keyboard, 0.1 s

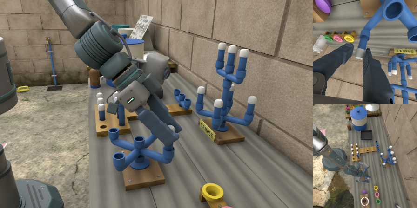R 45 265 458, 66 74 -11, 17 0 99, 31. Camera 401, 1 40 92, 100 -2 0

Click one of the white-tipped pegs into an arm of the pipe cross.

> a2 r8 w2
